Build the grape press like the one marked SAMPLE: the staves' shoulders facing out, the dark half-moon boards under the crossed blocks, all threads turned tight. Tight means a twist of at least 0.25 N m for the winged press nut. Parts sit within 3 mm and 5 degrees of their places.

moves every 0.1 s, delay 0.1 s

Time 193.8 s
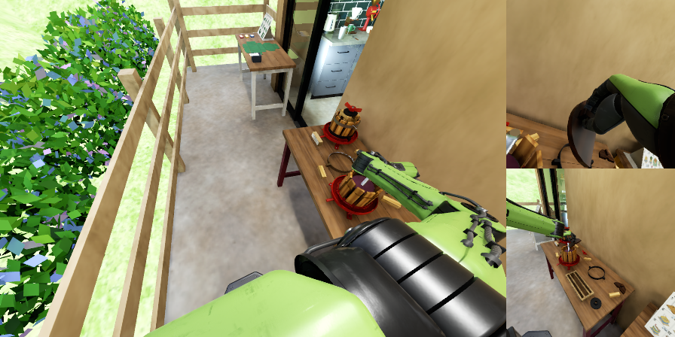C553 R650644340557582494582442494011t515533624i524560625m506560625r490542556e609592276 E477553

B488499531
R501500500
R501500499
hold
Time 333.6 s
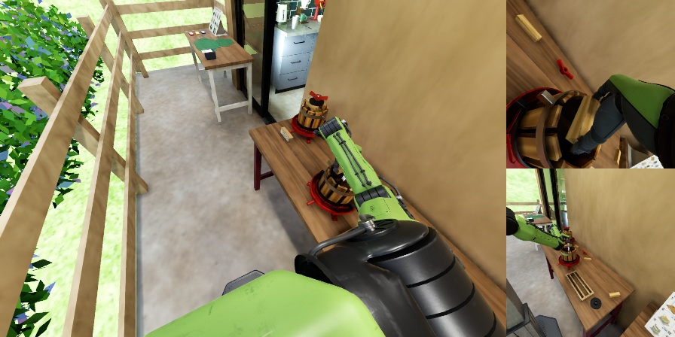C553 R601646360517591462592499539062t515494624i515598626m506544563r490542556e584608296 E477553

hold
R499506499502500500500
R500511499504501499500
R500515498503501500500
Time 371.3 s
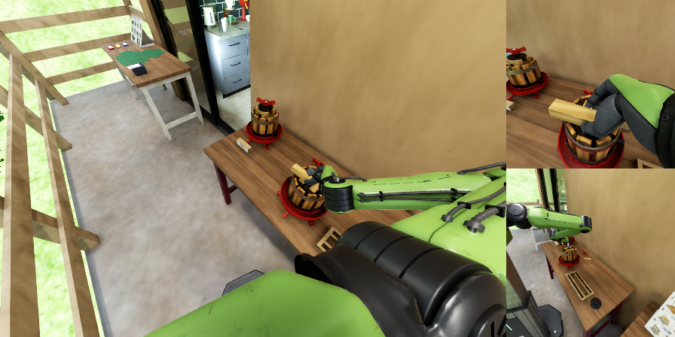C553 R557637335472588539574494566022t515527624i523564626m507564625r490543555e616569277 E477553

R517505500499505493500
R510502501
hold
hold
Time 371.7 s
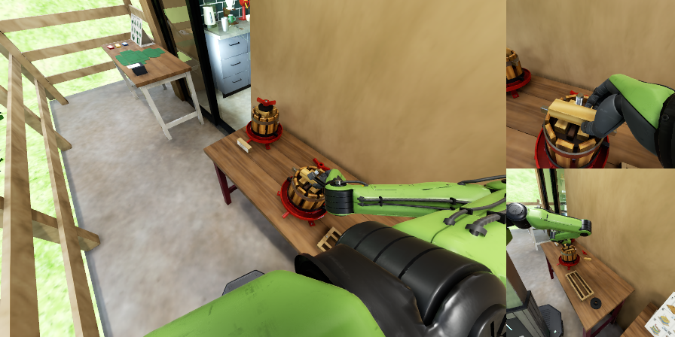C553 R564639334481590539577489563022t515527624i523564626m507564625r490543555e616569277 E477553

hold
hold
hold
R500502500e500506498
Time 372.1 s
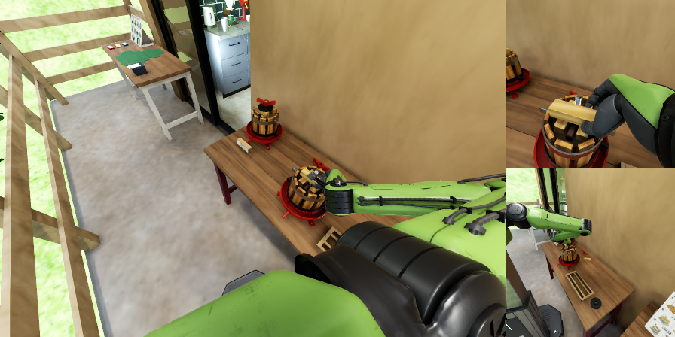C553 R564639334481590539577489563022t515527624i523564626m507564625r490543555e617570277 E477553

R500508500e500512498
R500514500e500516499
R499514500e500514501
R499508500e500509501
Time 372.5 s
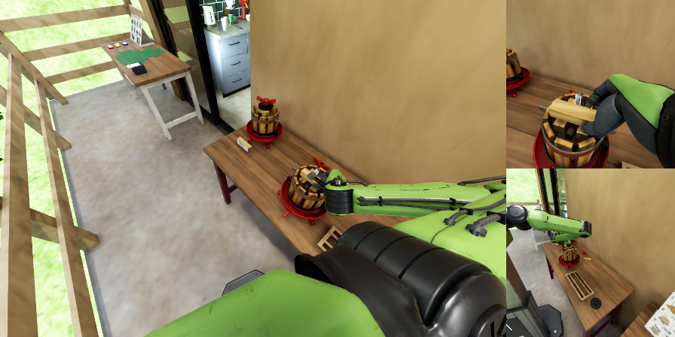C553 R564639334481590539577489562022t515527624i523564626m507564625r490543555e616571276 E477553

Re500503500
hold
hold
hold
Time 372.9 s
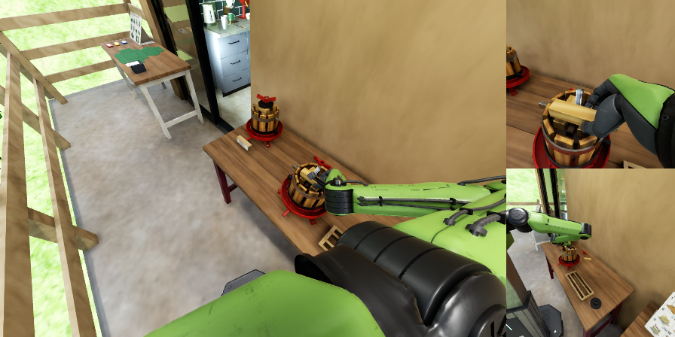C553 R564639334481590539577489563022t515527624i523564626m507564625r490543555e617570276 E477553

R501501501
R502502502500501501500e499488510
R503503502501501502500e498484515
R502503503e497483514
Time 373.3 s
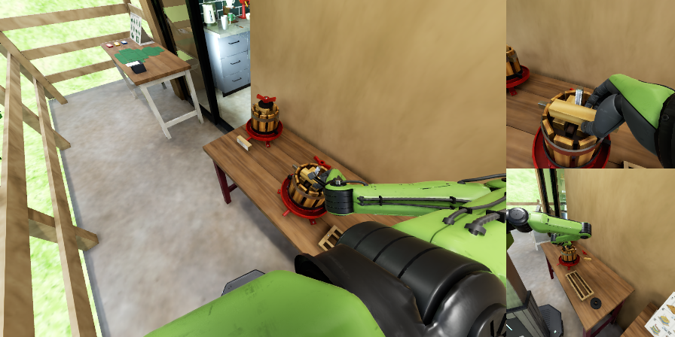C553 R564639335480590539578490562022t515527624i523564626m507564625r490543555e616567279 E477553

R502505503500500502500e497488511
R501506502499500503500e497490509
R502509501498499503500e498493508
R501511501498498502500t501512497i499493498m499496499e498495506
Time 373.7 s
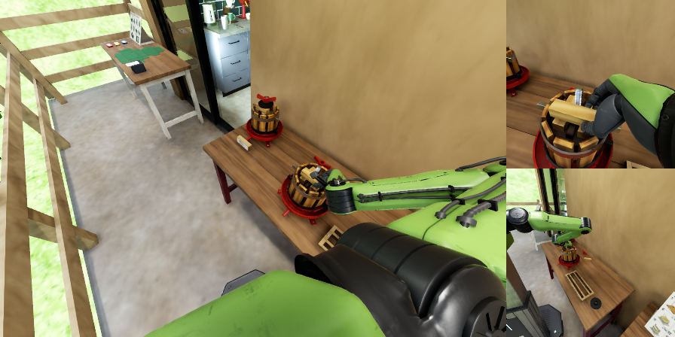C553 R565642336477589539578493562022t515527624i523564626m507564625r490543555e615562283 E477553

R501508501t500504499i500498499m500499499e499497504
Rt500499500i500501500m500501500e499499502
Rt500498500i500502500m500502500
Rt500497500i500503500m500503500
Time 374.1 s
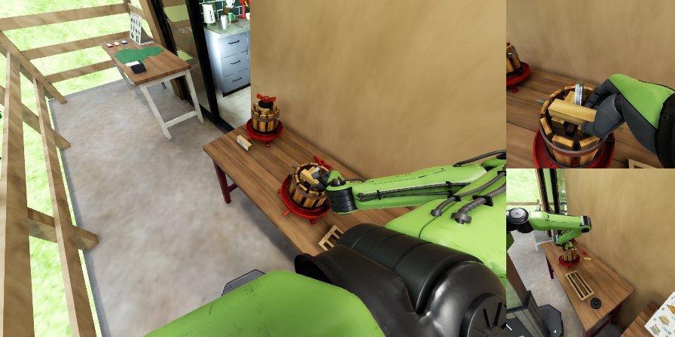C553 R565644336476590537577495563025t515526624i524566626m506565625r490543555e614561284 E477553

Rt500496500i500504500m500504500
R499500499500500501500t500495500i500507500m500506500r500498504
Rt500497500i500505500r500497506
R500500500500500500500r500497507
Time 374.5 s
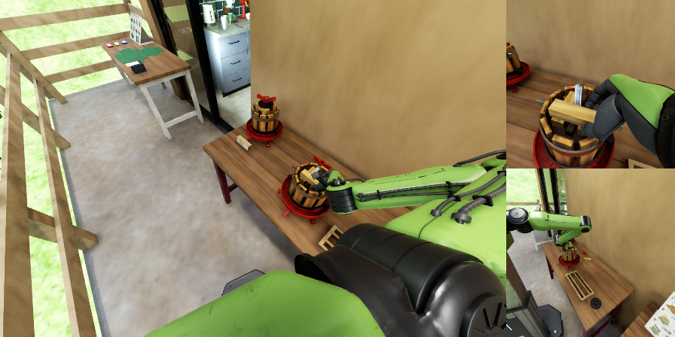C553 R565644336475589537577495563035t515521624i524571626m506571625r490542557e614561284 E477553

Rr500499506
Rr500500505
hold
hold
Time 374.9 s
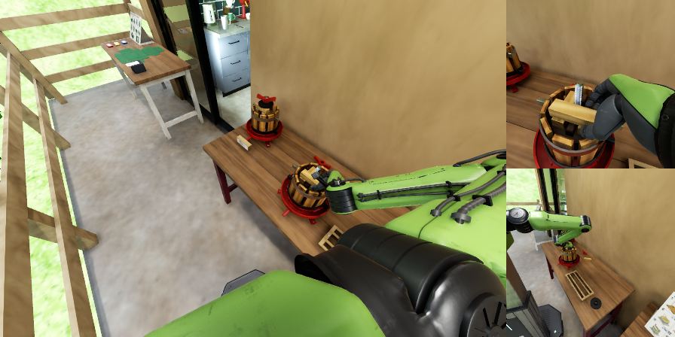C553 R565644336476590537577495563037t515520624i524573626m506572625r490540565e614561285 E477553

R499491500502501498500
R499482500504503496500
R499477499505504495500
R502477500505504495500
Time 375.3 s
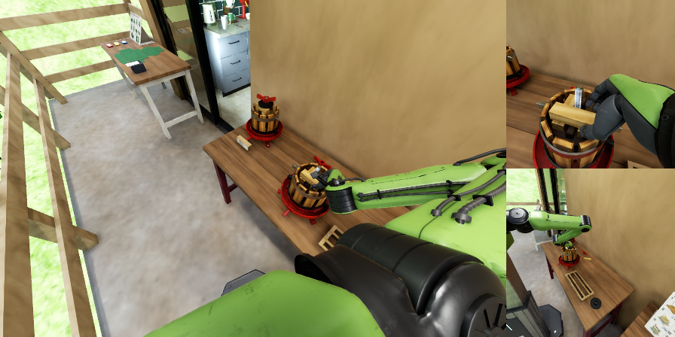C553 R565640336480589541579490561037t515520624i524573626m506573625r490540566e614561284 E477553

R512483507505505493500e501502499
R523491516505507491500t500497500i500503500m500503500e501503498
R533499524505508490500
R538502531505506490500
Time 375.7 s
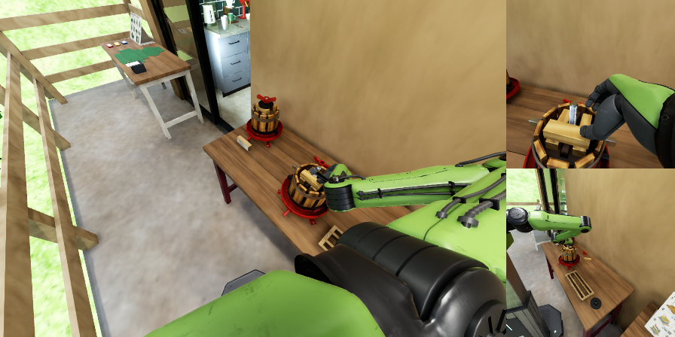C553 R572634340493587548582477553040t514519624i524574626m506574625r490540566e615562284 E477553

R534506539503502494500
R527508545502497498500
R520510545500492502500
R515510542499489504500
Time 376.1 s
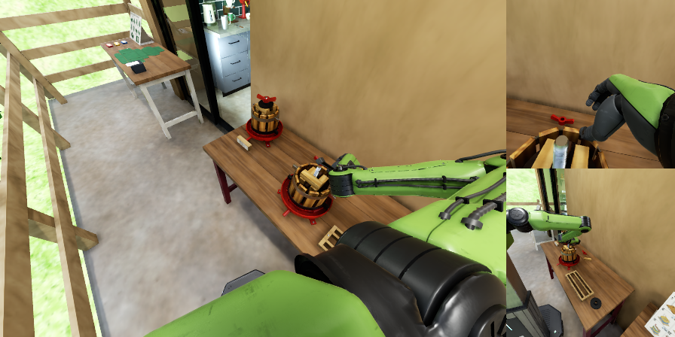C553 R585637357499586552580470551043t514518624i524576626m506575625r490540566e614561286 E477553

R511512537497487505500
R509512531496486505500
R509512525495485504500
R511511520494485504500
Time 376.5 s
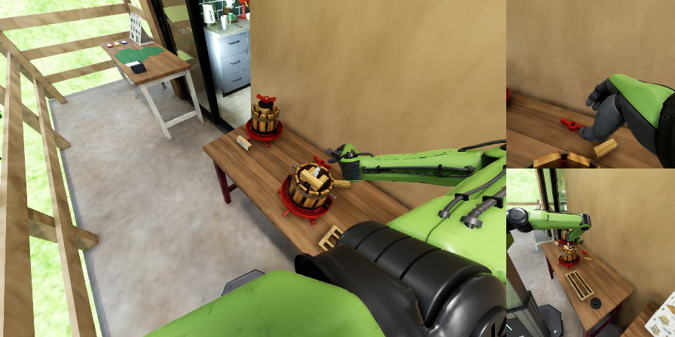C553 R590642371485587546571477567043t514518624i524576626m506575625r490540566e613559287 E477553

R513509517494484503500
R515507513494484502500
R518506509494484502500
R520503506494484502500
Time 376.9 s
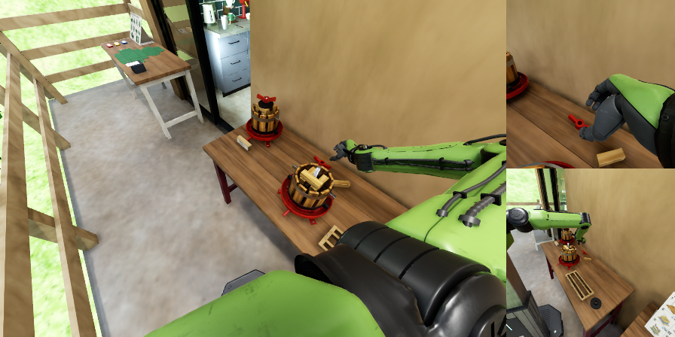C553 R595646377472590533555486583043t514518624i524576626m506575625r490540566e613557289 E477553

R522501502495484501500
R524498499495484501500
R526495496495484501500
R527492493495484500500
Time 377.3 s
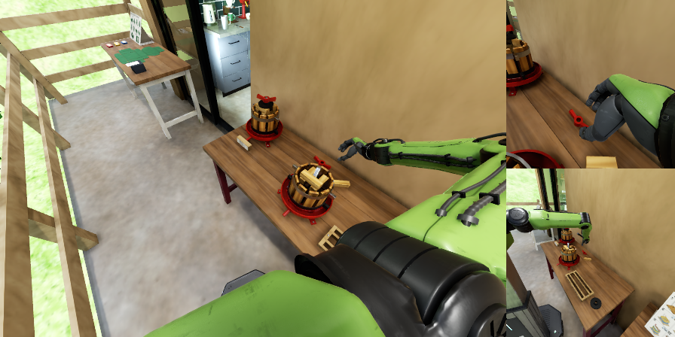C553 R605646377464591519535494594043t514518624i524576626m506575625r490540566e613557289 E477553

R528489490496484500500
R528486488497484500500
R527484486497485500500
R524484485497486500500
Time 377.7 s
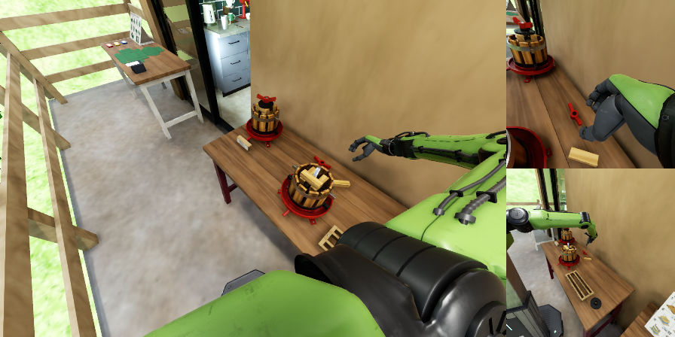C553 R616641372462592506513499599043t514518624i524576626m506575625r490540566e612557289 E477553

R519485487498489500500
R513488490499492500500
R506493494
hold
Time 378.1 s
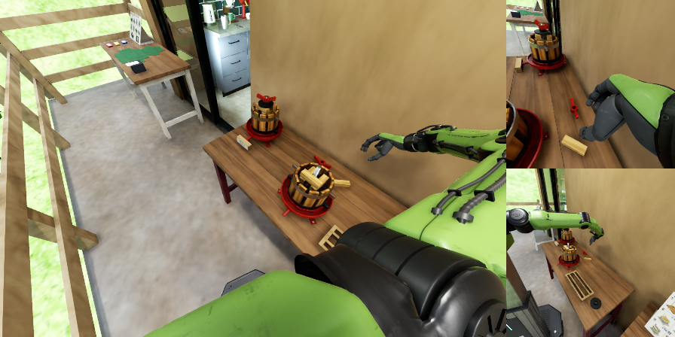C553 R624635367461592498498501600043t514518624i524576626m506575625r490540566e612556289 E477553

hold
R499500499
hold
hold
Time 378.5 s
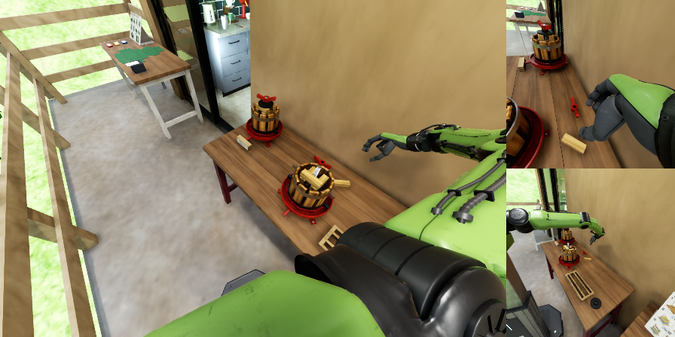C553 R624635367462592498498501600043t514518624i524576626m506575625r490540566e612557289 E477553

hold
R500503500e500503501
R500508500e500508501
R500514500e500515501
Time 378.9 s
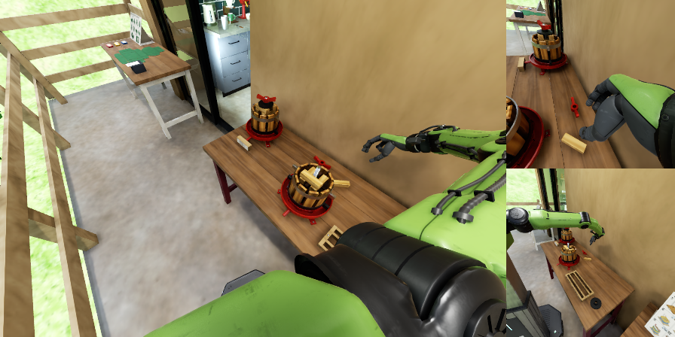C553 R624636367462592498498501600043t514518624i524576626m506575625r490540566e612557289 E477553

R500520501e500519500
R500525501e500523500
R500529501e501525499
R500528500e501524499
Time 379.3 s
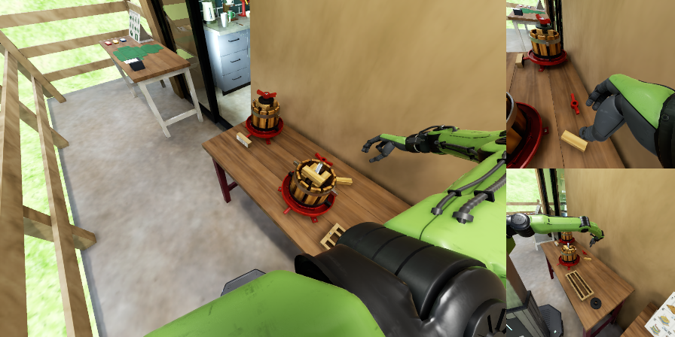C553 R624636367462592499499501600043t514518624i524576626m506575625r490540566e612558289 E477553

R500525500e500524500
R500524501e500523500
R500524501e500523500
R500525501e500523500
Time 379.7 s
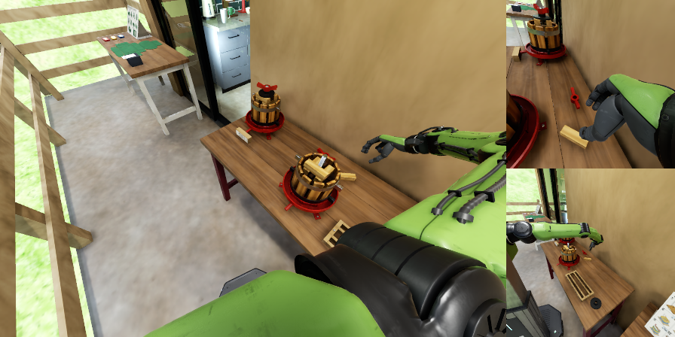C553 R623637366462593499499501600043t514518624i524576626m506575625r490540566e613558289 E477553

R501524501e500523500
R501524501e500523500
R500525501e500523500
R500524501e500523500
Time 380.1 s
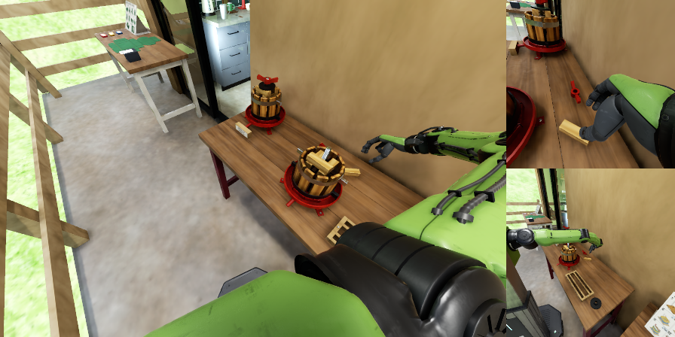C553 R624637366462593499499501600043t514518624i524576626m506575625r490540566e613558289 E477553

R500524501e500523500
R501524501e500523500
R500523501e500523500
R501520501e499522501
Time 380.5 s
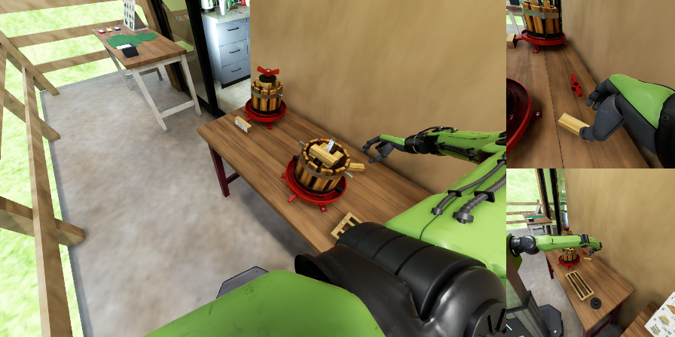C553 R623637366462593499499501600043t514518624i524576626m506575625r490540566e613558289 E477553

R500514501e499517502
R500508500500499500500e499509501
hold
hold
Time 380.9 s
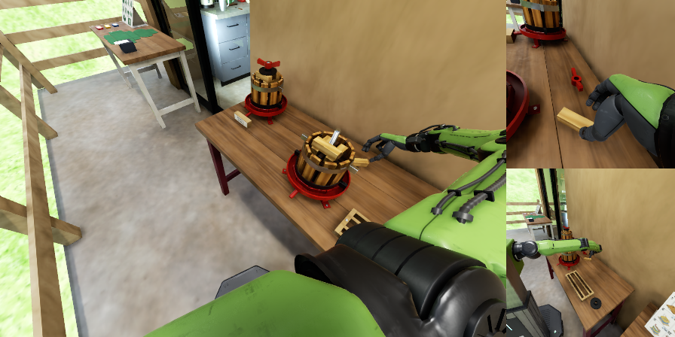C553 R624635367462592498498501600043t514518624i524576626m506575625r490540566e612557289 E477553

hold
hold
R500500500
R500503500500502499500
R500510500501504498500
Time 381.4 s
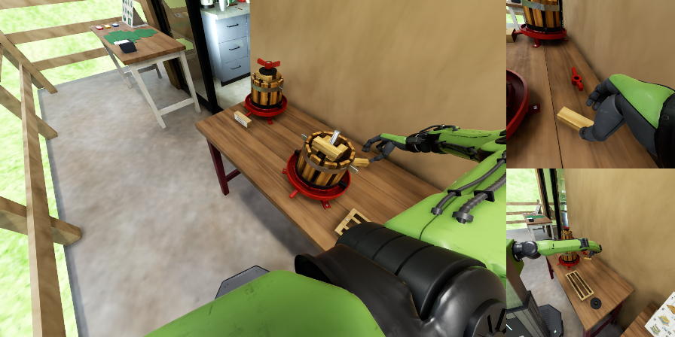C553 R624636367462592498498501600043t514518624i524576626m506575625r490540566e612557289 E477553

R500515500501506497500
R500517500502506497500
R500517499502505496500
R500517499502505496500
